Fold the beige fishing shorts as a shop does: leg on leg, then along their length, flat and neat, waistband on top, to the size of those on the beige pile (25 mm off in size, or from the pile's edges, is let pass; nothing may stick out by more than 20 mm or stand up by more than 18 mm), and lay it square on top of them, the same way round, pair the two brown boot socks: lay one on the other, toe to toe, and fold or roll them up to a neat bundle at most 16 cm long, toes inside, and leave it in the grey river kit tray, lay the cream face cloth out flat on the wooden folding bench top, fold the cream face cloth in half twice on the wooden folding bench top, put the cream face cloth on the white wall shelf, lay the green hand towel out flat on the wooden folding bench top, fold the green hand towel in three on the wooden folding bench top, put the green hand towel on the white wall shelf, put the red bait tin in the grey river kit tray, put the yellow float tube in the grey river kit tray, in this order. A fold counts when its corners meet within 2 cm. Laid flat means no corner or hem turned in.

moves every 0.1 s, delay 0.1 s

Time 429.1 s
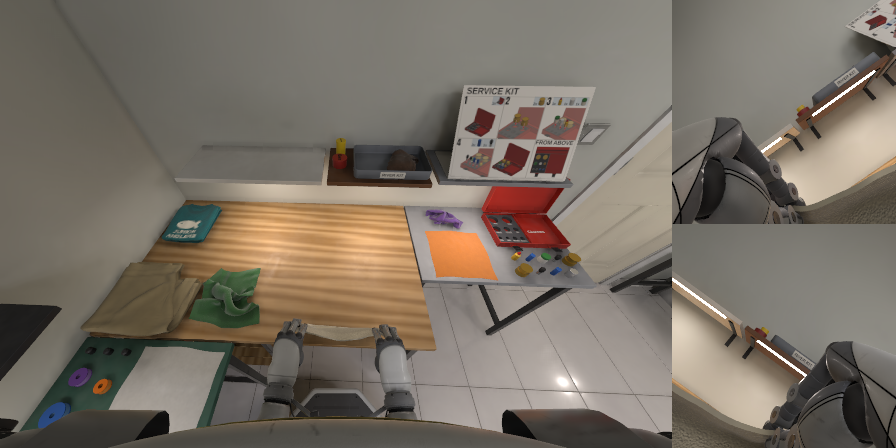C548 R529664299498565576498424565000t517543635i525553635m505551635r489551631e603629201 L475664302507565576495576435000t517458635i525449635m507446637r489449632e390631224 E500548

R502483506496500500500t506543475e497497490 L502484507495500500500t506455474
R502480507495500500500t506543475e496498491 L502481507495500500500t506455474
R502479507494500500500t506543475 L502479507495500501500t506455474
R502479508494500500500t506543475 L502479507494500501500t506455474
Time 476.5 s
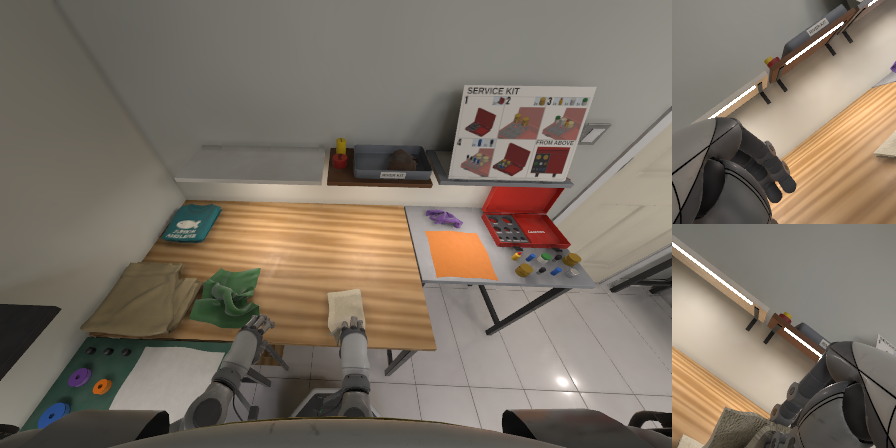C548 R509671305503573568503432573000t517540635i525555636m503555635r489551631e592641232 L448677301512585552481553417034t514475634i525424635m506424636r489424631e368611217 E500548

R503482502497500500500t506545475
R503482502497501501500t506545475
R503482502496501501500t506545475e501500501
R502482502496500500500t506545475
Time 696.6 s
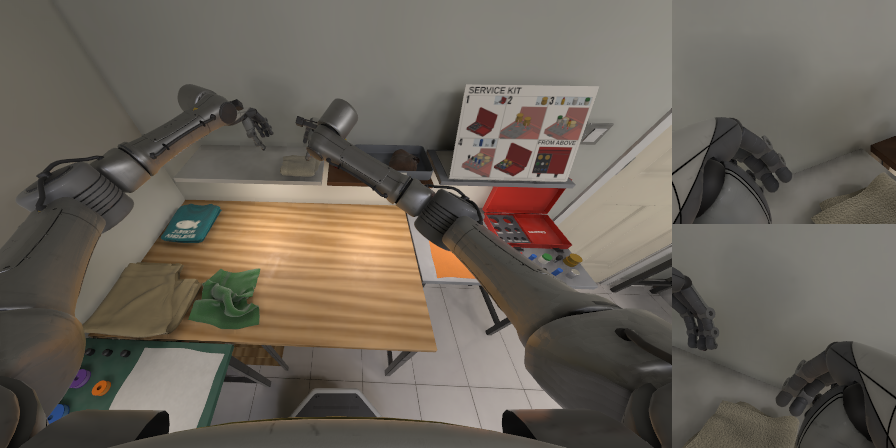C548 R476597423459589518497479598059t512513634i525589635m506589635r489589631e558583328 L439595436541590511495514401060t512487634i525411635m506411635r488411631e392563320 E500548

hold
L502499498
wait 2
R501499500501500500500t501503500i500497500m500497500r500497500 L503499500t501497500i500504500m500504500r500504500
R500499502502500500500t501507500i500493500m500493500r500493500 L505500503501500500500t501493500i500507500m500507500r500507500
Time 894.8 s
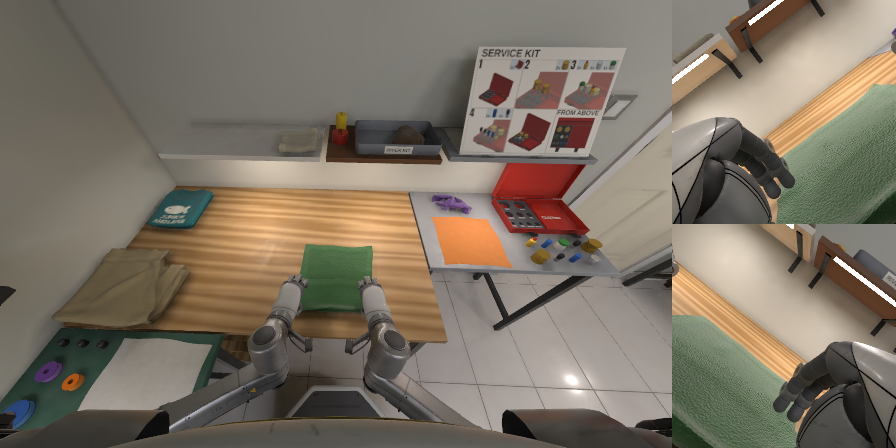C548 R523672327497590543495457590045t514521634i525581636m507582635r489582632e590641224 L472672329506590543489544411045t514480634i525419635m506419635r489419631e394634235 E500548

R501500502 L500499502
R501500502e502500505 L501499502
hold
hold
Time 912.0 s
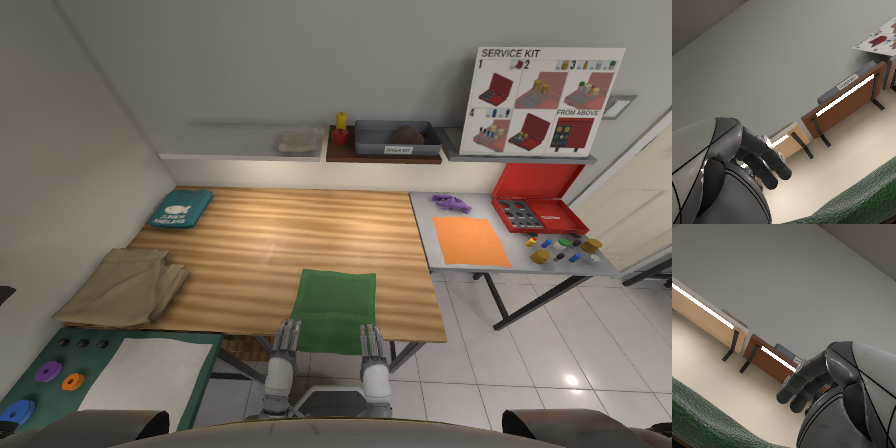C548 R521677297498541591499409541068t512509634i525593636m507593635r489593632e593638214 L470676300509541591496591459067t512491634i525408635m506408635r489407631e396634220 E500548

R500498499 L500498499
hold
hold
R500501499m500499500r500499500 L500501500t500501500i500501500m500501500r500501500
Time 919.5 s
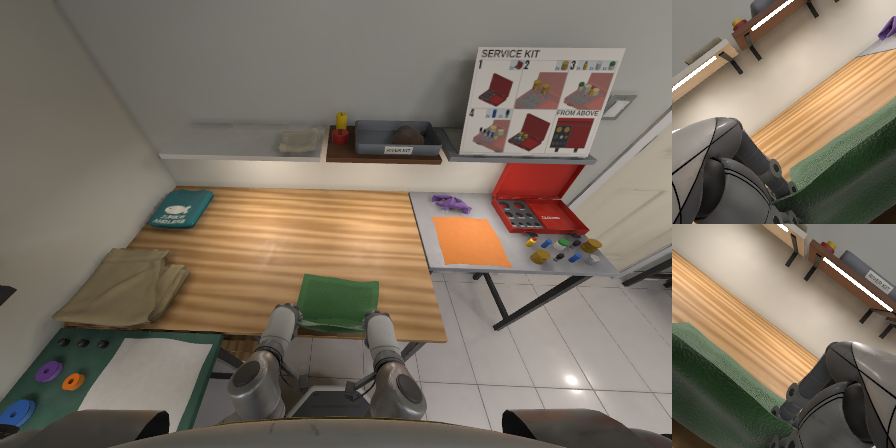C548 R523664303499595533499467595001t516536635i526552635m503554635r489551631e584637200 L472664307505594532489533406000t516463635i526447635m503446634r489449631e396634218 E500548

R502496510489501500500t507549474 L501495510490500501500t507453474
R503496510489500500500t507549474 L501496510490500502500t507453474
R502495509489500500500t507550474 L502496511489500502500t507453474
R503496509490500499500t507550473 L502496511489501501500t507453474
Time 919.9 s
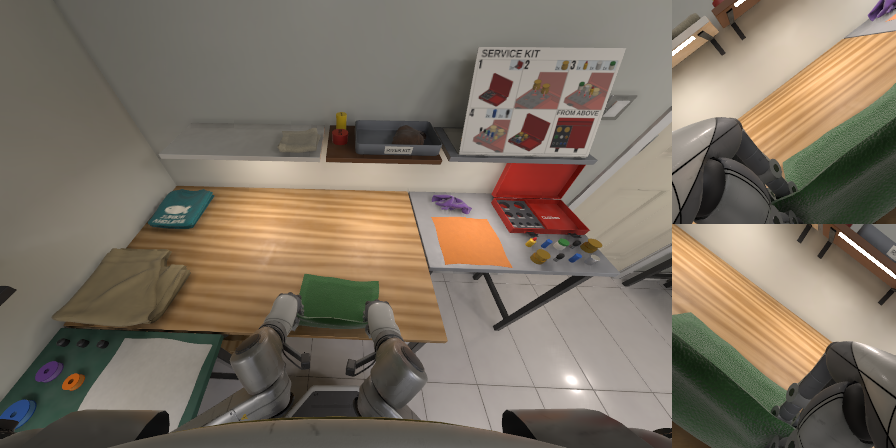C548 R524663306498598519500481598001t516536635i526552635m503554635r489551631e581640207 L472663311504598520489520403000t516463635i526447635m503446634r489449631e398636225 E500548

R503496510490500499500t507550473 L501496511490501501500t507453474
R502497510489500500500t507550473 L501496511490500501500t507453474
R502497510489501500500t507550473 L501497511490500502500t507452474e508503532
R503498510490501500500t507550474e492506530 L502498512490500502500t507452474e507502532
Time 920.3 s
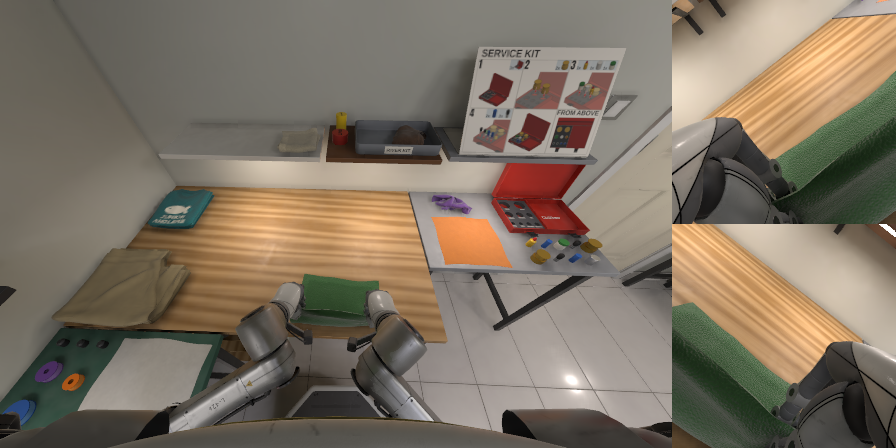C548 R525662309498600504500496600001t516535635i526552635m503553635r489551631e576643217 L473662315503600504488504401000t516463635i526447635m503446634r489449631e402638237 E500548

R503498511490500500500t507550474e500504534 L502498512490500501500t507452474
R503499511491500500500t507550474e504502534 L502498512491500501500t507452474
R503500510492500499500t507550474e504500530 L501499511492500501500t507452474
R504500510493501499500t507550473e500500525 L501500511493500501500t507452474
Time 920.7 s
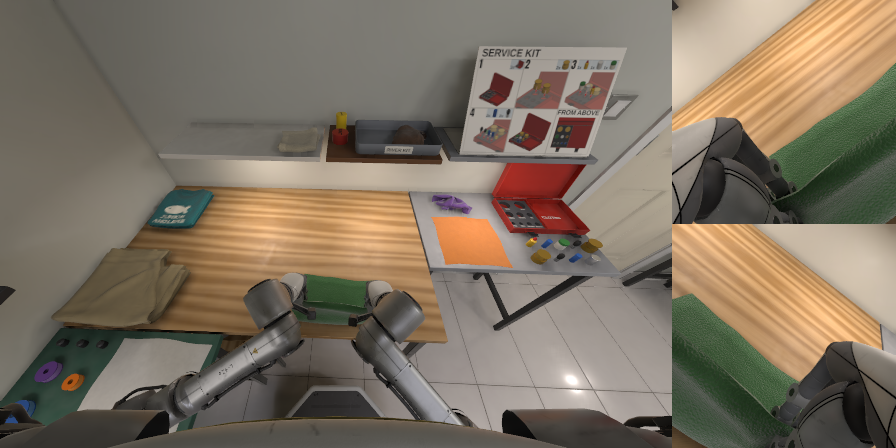C548 R525661314497599488501512599001t516535636i526552635m503553635r489551631e575645233 L474661319501599488487488401000t516463635i526447635m503446634r489449631e406639251 E500548

R504501510493501500500t507550473e497500523 L501501512493500501500t507452474
R503502511492501500500t507550473e499500523 L501502513493500501500t507452474
R503502512493500500500t507550473e502498525 L501502513493500501500t507452474
R503503511493500500500t507550474e505497524 L501502512493500501500t507452474
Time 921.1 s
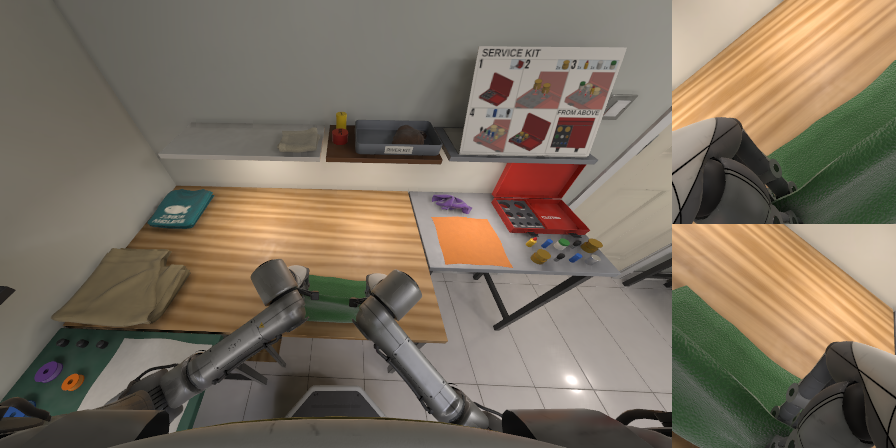C548 R526662317497598479501521598001t516535636i526552635m503553634r489551631e574645240 L475662324500598479487479403000t516463635i526447635m503447634r489449631e408638257 E500548

R504503510493501500500t507550473e505497523 L501503512493500501500t507452474
R504503510493501500500t507550473e501497521 L501503512494500501500t507452474
R503503510494501501500t507550473e499498518 L501503511494500501500t507452474
R503504510494500501500t507550473e501497517 L501504511494500501500t507452474
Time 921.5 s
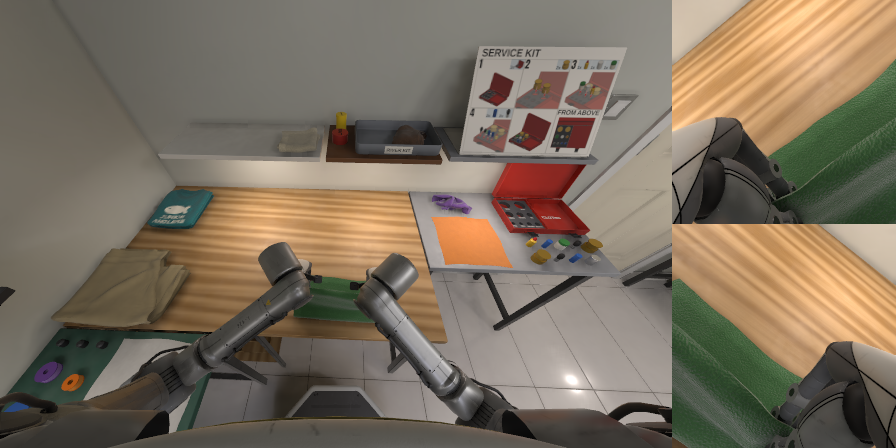C548 R527663322497595469502531595001t516535636i526552635m503553634r489551631e575644249 L475663328499595469487469406000t516463635i526447635m503447634r489449631e411637264 E500548

R503504510494500500500t507550473e504496518 L501505511495500501500t507452474
R503506509495501500500t507550473e506495518 L501506511495500501500t507452474
R503507509495501500500t507550473e507495516 L500506510495500500500t507452474
R503507509495501500500t507550473e503496515 L500506510495500500500t507452474
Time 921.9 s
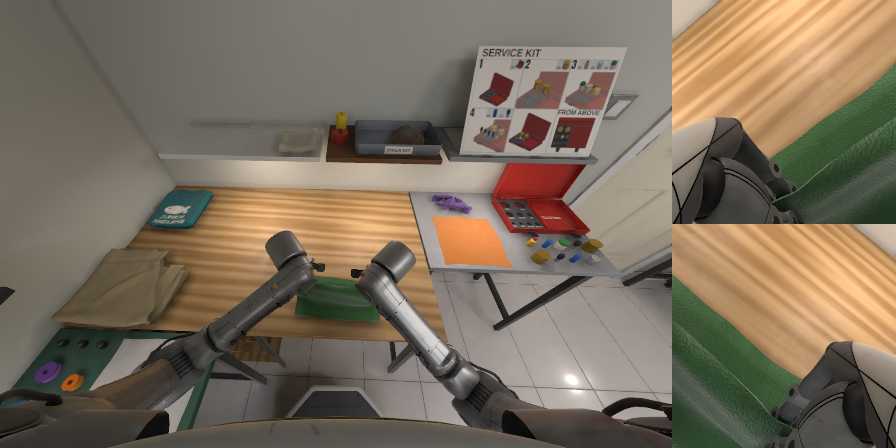C548 R527665325496592461502539592001t516535636i526552635m503553634r489551631e576643256 L476665332497592461487461409000t516463635i526447635m503447634r489449631e415636270 E500548

R503507508495501500500t507550473 L500507510495500501500t507452474
R503508508496500500500t507550473 L500508509496500501500t507452474
R503509507497500500500t507550473 L500508508t507452474
R503509507497501500500t507550473 L500509507498499500500t507452474
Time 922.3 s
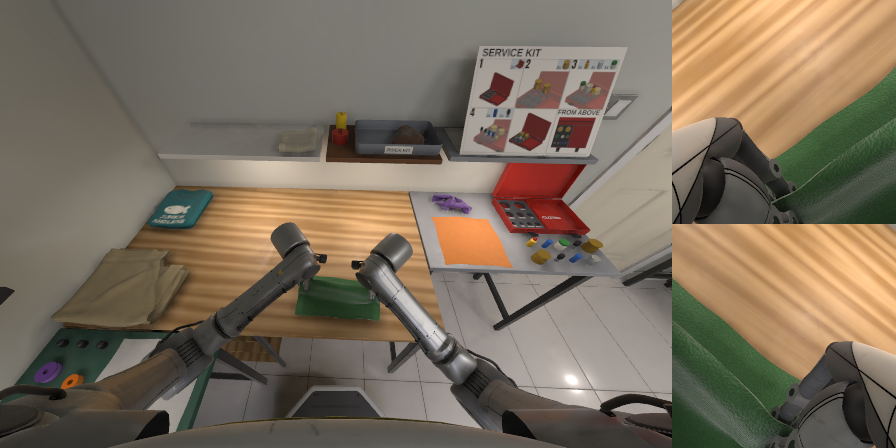C548 R528668329495589454502546589001t516535636i526552635m503553634r489551631e576641261 L477668336496588453486453413000t516463635i526447635m503447634r489449631e417635275 E500548

R503508506498501500500t507550473 L499509507498499500500t507452474
R502508505498500500500t507550473 L499507506498500501500t507452474
R502506503t507550473 L499505504499500501500t507452474
R502503501t507550473 L499503502t507452474
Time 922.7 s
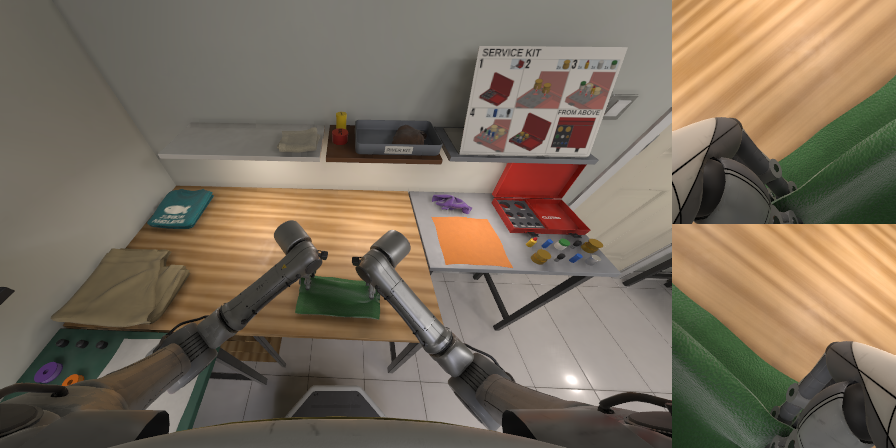C548 R529672332495587450502550587001t516535636i526552635m503553634r489551631e576641263 L477672339496587450487450414000t516463635i526447635m503447634r489449631e419634277 E500548

Rt507550473 Lt507452474
Rt507550473 Lt507452474
Rt507550473 Lt507452474
R502501500t507550473 L498501500t507452474
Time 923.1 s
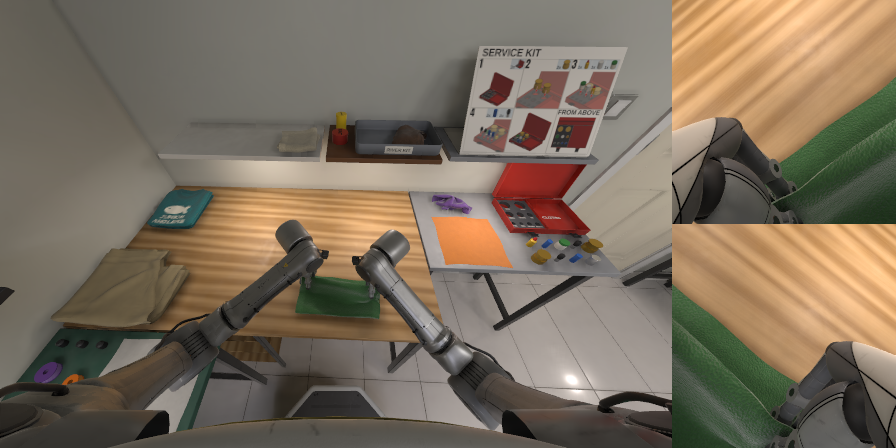C548 R529672332495587450502550587001t516535636i526552635m503553634r489551631e576641263 L477672340496587450487450414000t516463635i526447635m503447634r489449631e419634278 E500548

R502501501t507550473 L498501501t507452474
R502501502t507550473 L498501502t507452474
R502502503t507550473 L499501503t507452474
R502502504t507550473 L499502504t507452474
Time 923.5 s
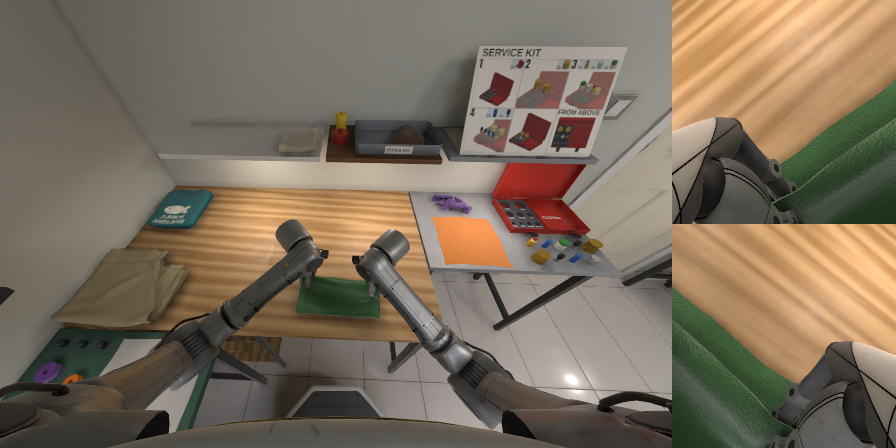C548 R529672333495587450502550587001t516535636i526552635m503553634r489551631e576641264 L477673340496587450487450414000t516463635i526447635m503447634r489449631e419634278 E500548

R502502505t507550473 L499502504t507452474
R502501505t507550473 L498501505t507452474
R502501505t507550473 L498501505t507452474
R502502505t507550473 L499501505t507452474
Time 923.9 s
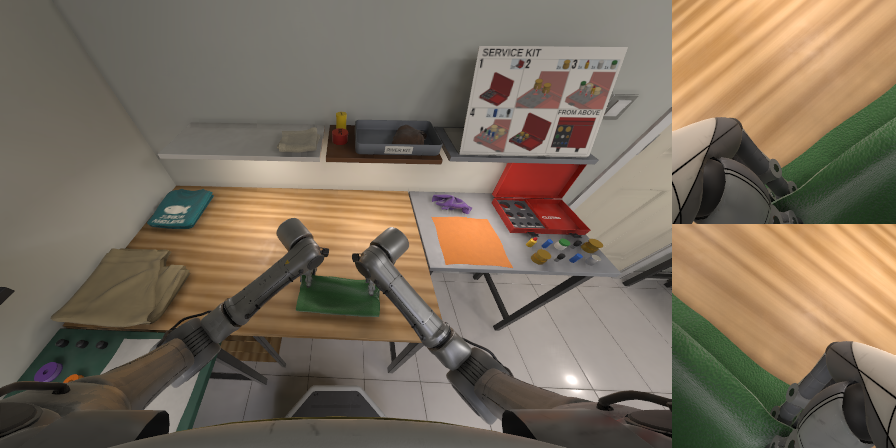C548 R529673335495587450502550587001t516535636i526552635m503553634r489551631e576640265 L477673342496587450487450414000t516463635i526447635m503447634r489449631e420633279 E500548

R503502506t507550473 L499501505t507452474
R503501505t507550473 L499501504t507452474
R502501504t507550473 L498502503t507452474
R502501503t507550473 L498502502t507452474
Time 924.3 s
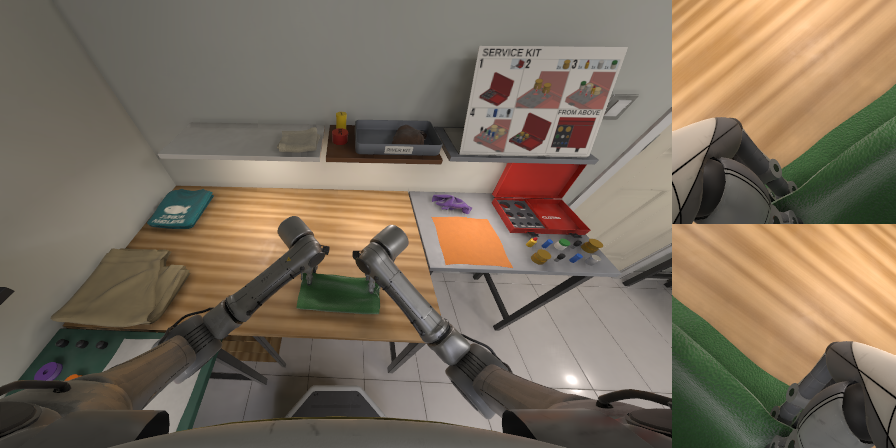C548 R529674338495586450502550587001t516535636i526552635m503553634r489551631e575639267 L478674344496586450487450414000t516463635i526447635m503447634r489449631e420633281 E500548

Rt507550473 Lt507452474
Rt507550473 Lt507452474
Rt507550473 L498500500t507452474
Rt507550473 Lt507452474
Rt507550473 Lt507452474
R501499498t507550473 L498499499t507452474
R501498497501501499500t507550473 L498497497502500500500t507452474
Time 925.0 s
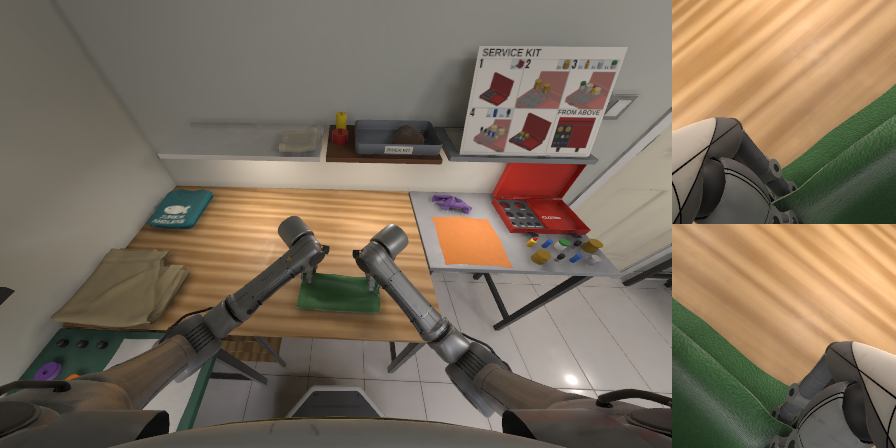C548 R529674338495587450502550587001t516535636i526552635m503553634r489551631e575639268 L478674345496587450487450414000t516463635i526447635m503447634r489449631e420633281 E500548

R501496495502500499500t507550473 L498496496t507452474
R501495494503500500500t507550473 L498495494503499500500t507452474
R501494493503500500500t507550473 L498494494503499500500t507452474
R501494493503500500500t507550473 L497494494503500500500t507452474
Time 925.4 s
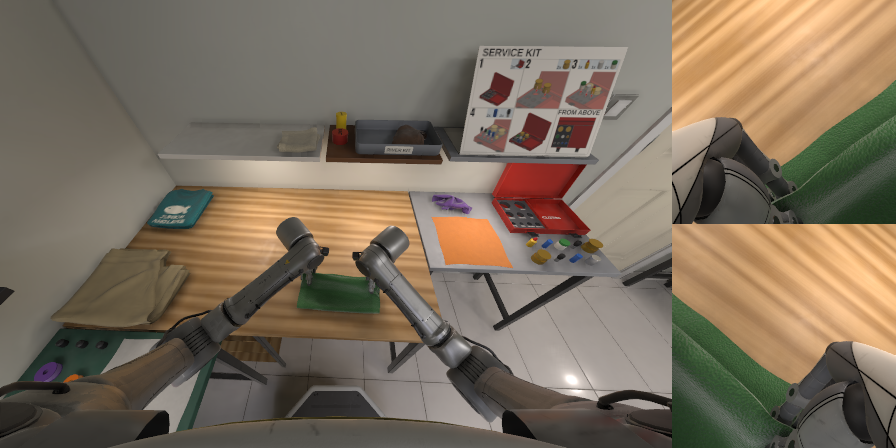C548 R529672336495588453502547588001t516535636i526552635m503553634r489551631e576640266 L478672343497588453487453413000t516463635i526447635m503447634r489449631e420633280 E500548

R501494494503500500500t507550473 L498494495503500500500t507452474
R501494495503501499500t507550473 L498494496503499500500t507453474
R501493495503501499500t507550473 L498494496503499500500t507453474
R501493494503500500500t507550473 L498493496504500499500t507453474
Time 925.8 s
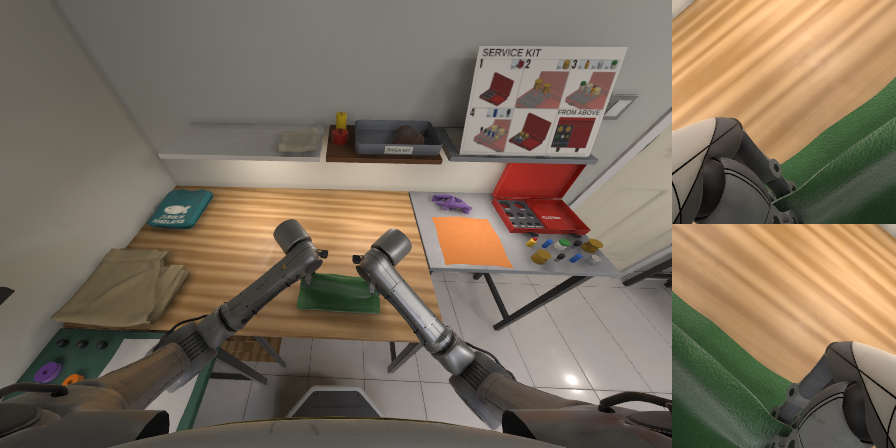C548 R529669335495590457503543590001t516535636i526552635m503553634r489551631e576641264 L478669341497590457487457411000t516463635i526447635m503447634r489449631e418634277 E500548

R501494494504500500500t507550473 L498493496504500499500t507453474
R502494495504500499500t507550473 L498493496504500500500t507453474
R502492496504500499500t507550473 L498493496504500500500t507453474
R501493496504500500500t507550473 L498492497504499500500t507453474
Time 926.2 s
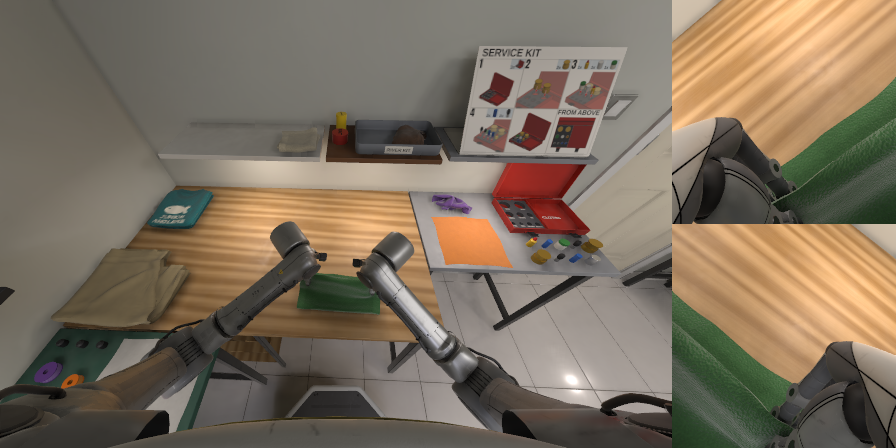C548 R529666333495592462503539592001t516535636i526552635m503553634r489551631e577641261 L478667340498592462486462409000t516463635i526447635m503447634r489449631e417635275 E500548

R501494496504500500500t507550474 L498494498503499500500t507453474
R501496497t507550474 L498496498503500500500t507453474
Rt507550473 L498498499t507453474
R501499499t507550473 Lt507453474
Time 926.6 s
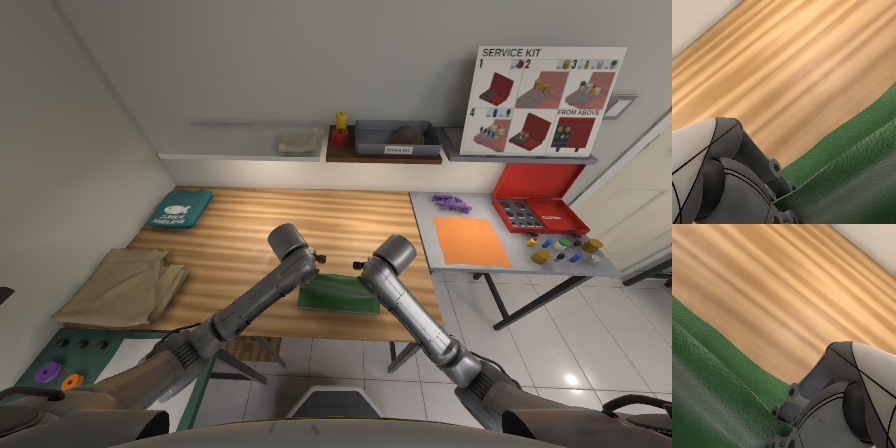C548 R529664332495594465502535594001t516535636i526552635m503553635r489551631e578641260 L477664340498594466485466407000t516463635i526447635m503447634r489449631e415635274 E500548

Rt507550473 L498499500500499500500t507453474
Rt507550473 Lt507453474
Rt507550473 Lt507453474
R502500500t507550473 L499500501t507453474
R502501502499501500500t507550473 L499501503499500500500t507453474
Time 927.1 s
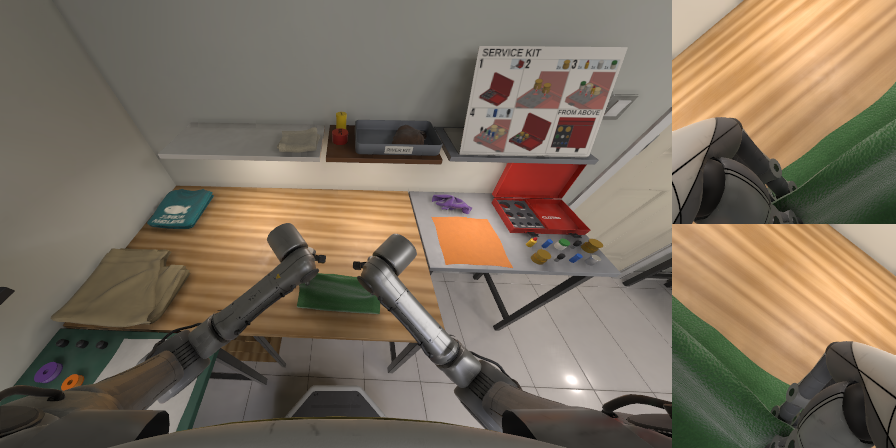C548 R529664332495594465502535594001t516535636i526552635m503553634r489551631e578641259 L477664339499594465486466407000t516463635i526447635m503447634r489449631e415635274 E500548

R502501504498501500500t507550473 L499501505498500501500t507453474
R501502505498500500500t507550473 L498501506498499501500t507453474
R501502505498500500500t507550473 L498502507498499501500t507453474
R502502505497500500500t507550473 L499502506497500500500t507453474
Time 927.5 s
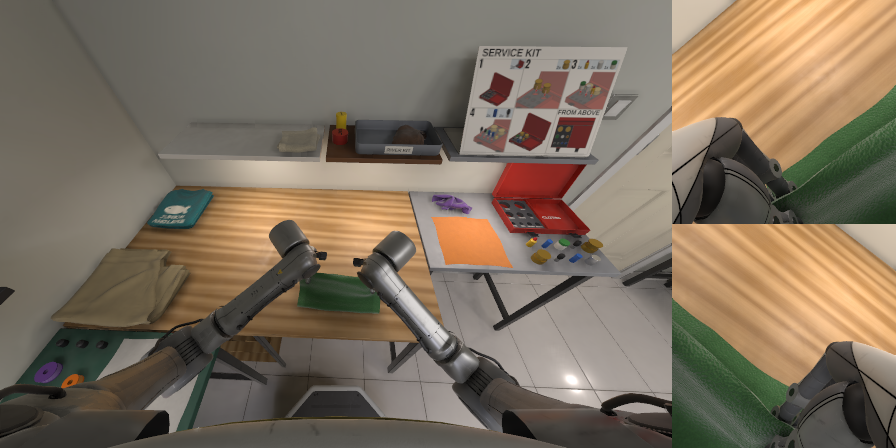C548 R529665334495593463502538593001t516535636i526552635m503553634r489551631e577641262 L477665341498593463486463408000t516463635i526447635m503447634r489449631e417634276 E500548

R502502505497500500500t507550473 L499502506497500500500t507453474
R502503505497500500500t507550474 L499502506498500501500t507453474
R502503504t507550473 L499503505498499501500t507453474
R502504504498501499500t507550473 L499504505498499501500t507453474
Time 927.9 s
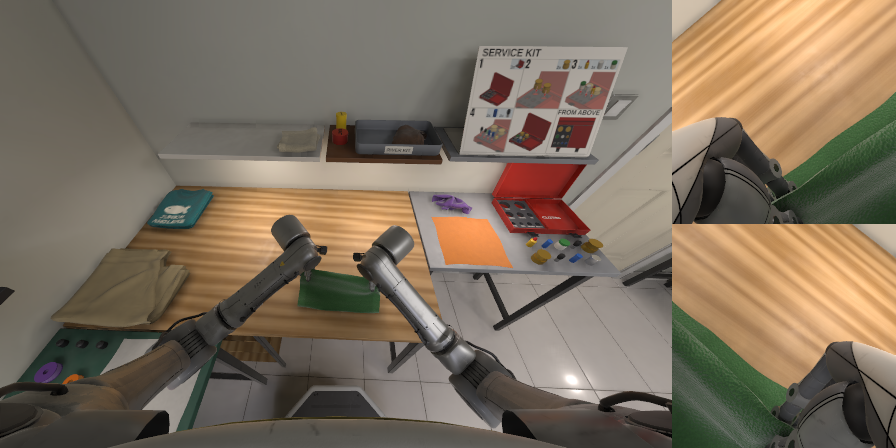C548 R529666336495591458502542591001t516535636i526552635m503553634r489551631e576640265 L478666344497591458486458410000t516463635i526447635m503447634r489449631e418633279 E500548

R502504504498501499500t507550473 L499504505498500501500t507453474
R502504504498500500500t507550473 L499504505498500500500t507453474
R502504503498500500500t507550473 L499504504t507453474
R502503501t507550473 L498503503499499500500t507453474
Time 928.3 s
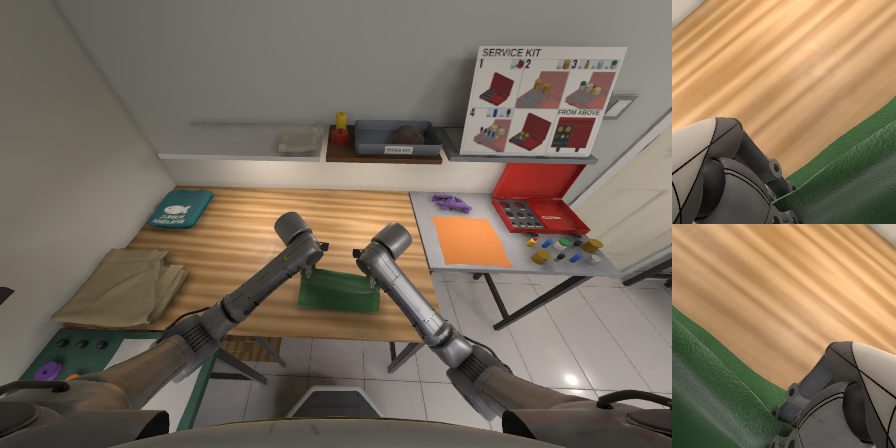C548 R529667337495590456502544590001t516535636i526552635m503553634r489551631e576640267 L478667346497589455486455412000t516463635i526447635m503447634r489449631e420632281 E500548

Rt507550473 Lt507453474
Rt507550473 Lt507453474
Rt507550473 Lt507453474
Rt507550473 Lt507453474
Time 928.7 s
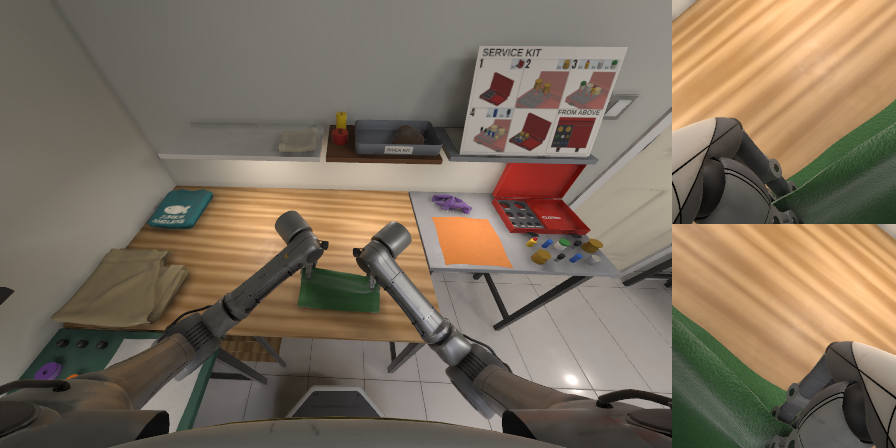C548 R529668338495589455503545589001t516535636i526552635m503553634r489551631e575640267 L478668346497589454486454412000t516463635i526447635m503447634r489449631e420632282 E500548

R501501500t507550473 Lt507453474
R501502500t507550473 L498501501t507453474
R502503500t507550473 L498502501t507453474
R502504500499500500500t507550473 L499503501500500501500t507453474
R502505501t507550473 L499505500499500501500t507453474
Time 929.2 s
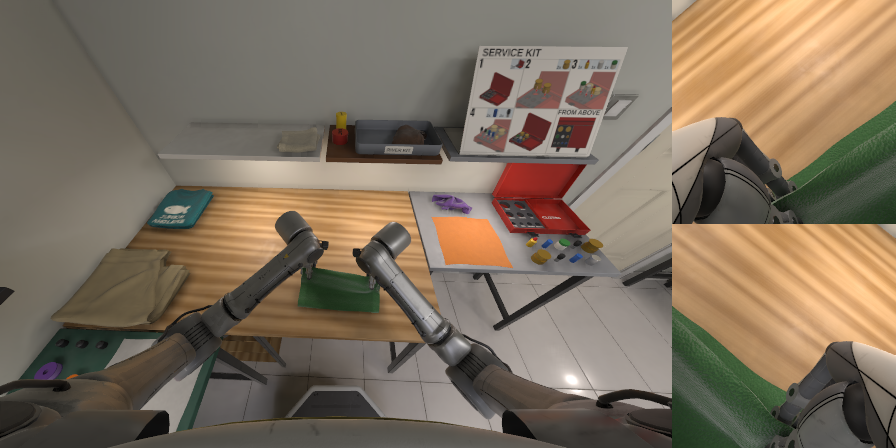C548 R529669338495589454502546589001t516535636i526552635m503553634r489551631e575640267 L478669347497589454486454412000t516463635i526447635m503447634r489449631e420632282 E500548

R502505502499500500500t507550473 L498505501t507453474
R502505501t507550473 L498505501t507453474
R501505501499500499500t507550473 L498505501499499500500t507453474
R501505501t507550473 L498505500t507453474
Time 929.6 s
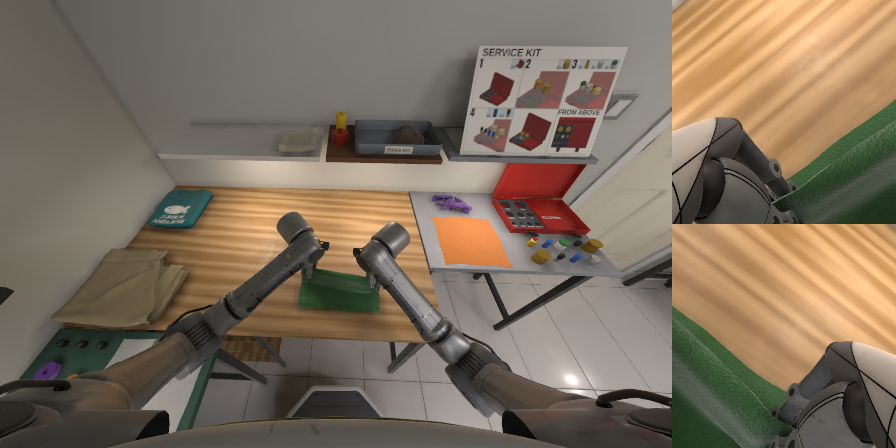C548 R529671339495588453502547588001t516535636i526552635m503553634r489551631e575639268 L478671347497588453486453413000t516463635i526447635m503447634r489449631e421632282 E500548

R502505501499501500500t507550473 L498505501499500501500t507453474
R502506501499501500500t507550473 L498505501t507453474
R502506501499500500500t507550473 L498505501t507453474
R501505501499500500500t507550473 L498505501499499500500t507453474
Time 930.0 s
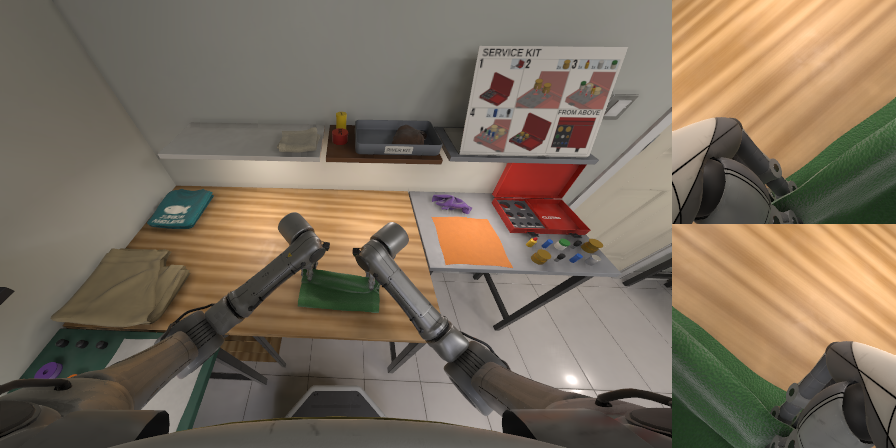C548 R529673340495587451503549587001t516535636i526552635m503553634r489551631e575639268 L478673347496587451487451414000t516463635i526447635m503447634r489449631e421632283 E500548

R501504501t507550473 L498504500t507453474
R502503500t507550473 L498503500t507453474
R502502500t507550473 Lt507453474
Rt507550473 L499501500t507453474
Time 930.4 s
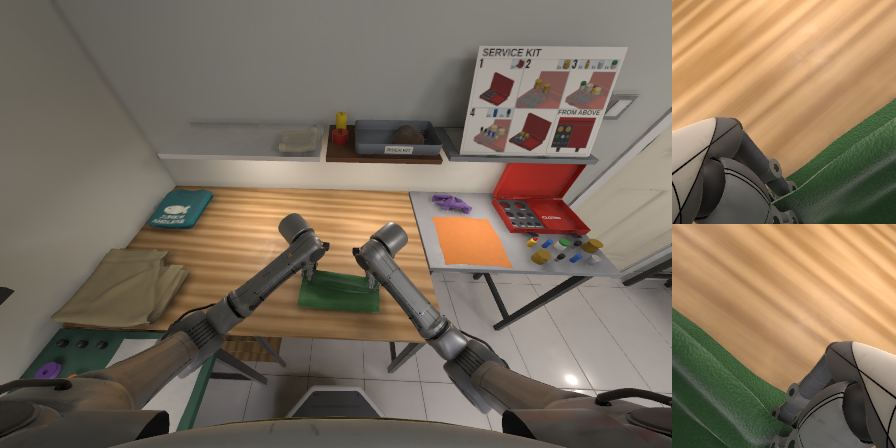C548 R529674340494587451502550587001t516535636i526552635m503553634r489551631e575639269 L478674347497587450487450414000t516463635i526447635m503447634r489449631e422632283 E500548

Rt507550473 Lt507453474
Rt507550473 Lt507453474
Rt507549475i492477487 Lt506454476r500499500
R501500497t505538484i495486493m502495497r500506501 L498500498t504465484i495515492m503505496r500495500
R501500496t501512495i499506500m502508500r500514501 L498499497t501490495i499494500m503489501r500486501
R501499496499500499500t499494499i500518501m502517502r500522500 L498499497t499508499i500482500m501484501r500478500
